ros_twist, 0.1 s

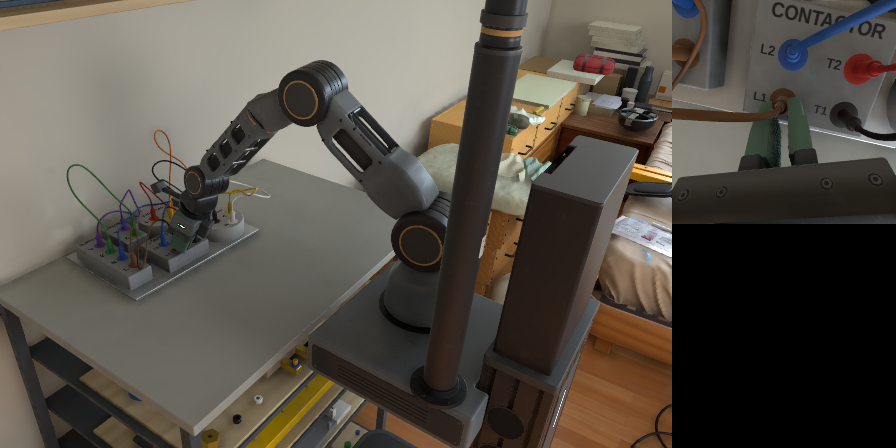R 615 99 69, 39 14 -91, 35 -94 0, 11. Base. Camera -283 806 772, 48 -72 -50, -82 -58 4

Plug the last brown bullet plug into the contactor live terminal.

twist: {linear: {x: -0.003, y: -0.002, z: -0.021}, angular: {x: 0.00, y: 0.00, z: 0.00}}
gripper: {position: 0.000}
cmd_vel: {linear: {x: 0.000, y: 0.000}, angular: {z: 0.00}}
